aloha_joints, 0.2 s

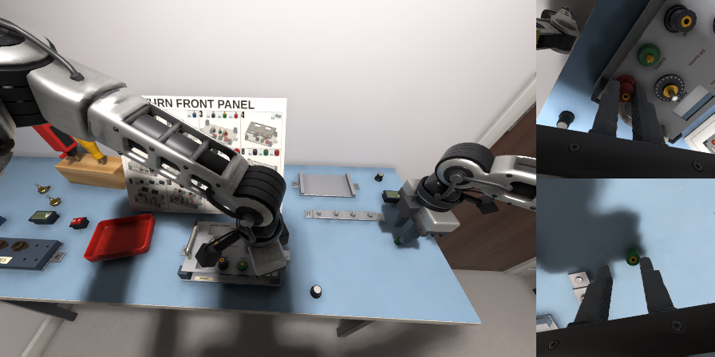R joints 66 72 -83 115 -104 79 -44, 369 -317 43, 1 0 -100, -100 3 -1, 30. L joints 101 12 -116 121 -93 64 -144, 287 13 65, 0 0 -100, 95 32 0, 14. Torso joints 450. Base. Head 0 46. Camera 121 0 474, 70 0 -72, 0 -100 0
[1.765, 0.207, -2.031, 2.104, -1.620, 1.117, -2.518, 0.13, 1.158, 1.258, -1.453, 2.013, -1.810, 1.374, -0.766, 0.28, 0.450, 0.000, 0.000, 0.000, 0.002, 0.798]

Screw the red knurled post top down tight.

[1.776, 0.206, -2.034, 2.107, -1.612, 1.110, -2.885, 0.27, 1.161, 1.259, -1.451, 2.015, -1.808, 1.377, -0.766, 0.28, 0.448, 0.000, 0.000, 0.000, 0.002, 0.798]
